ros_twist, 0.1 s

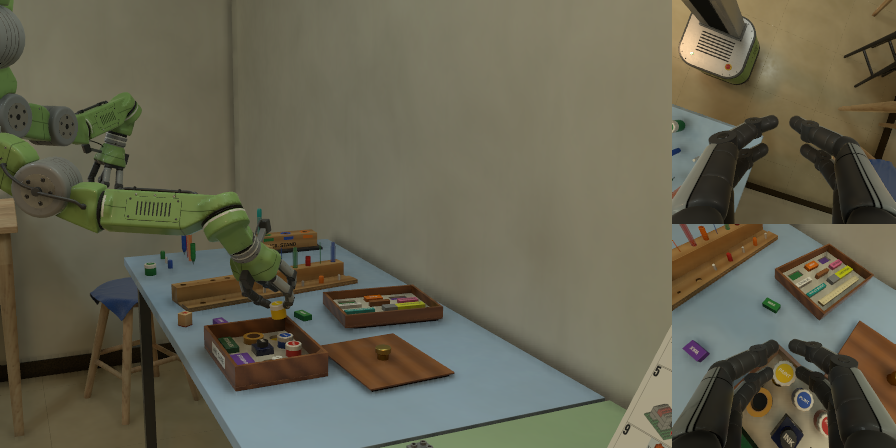R 580 -263 101, 54 40 -74, 70 -71 12, 10, tips 18 -13 147, 18 13 147, -18 21 149, -18 -20 149. L 344 562 172, -31 -4 -95, -32 95 6, 11, tips 18 13 147, 18 -14 147, -18 -26 147, -18 28 147. Base. Camera 98 -1676 572, 38 90 -21, 92 -39 1

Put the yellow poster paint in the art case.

right_twist: {linear: {x: 0.000, y: -0.001, z: -0.018}, angular: {x: 0.00, y: 0.00, z: 0.00}}
right_gripper: {position: 0.010}
right_thumb: {thumb_x: 0.000, thumb_y: 0.000, thumb_z: 0.000}
right_index: {index_x: 0.000, index_y: 0.000, index_z: 0.000}
right_middle: {middle_x: 0.000, middle_y: 0.000, middle_z: 0.000}
right_ring: {ring_x: 0.000, ring_y: 0.000, ring_z: 0.000}
left_twist: {linear: {x: 0.000, y: 0.000, z: 0.000}, angular: {x: 0.00, y: 0.00, z: 0.00}}
left_gripper: {position: 0.011}
left_thumb: {thumb_x: 0.000, thumb_y: 0.000, thumb_z: 0.000}
left_index: {index_x: 0.000, index_y: 0.000, index_z: 0.000}
left_middle: {middle_x: 0.000, middle_y: 0.000, middle_z: 0.000}
left_ring: {ring_x: 0.000, ring_y: 0.000, ring_z: 0.000}
cmd_vel: {linear: {x: 0.000, y: 0.000}, angular: {z: 0.00}}
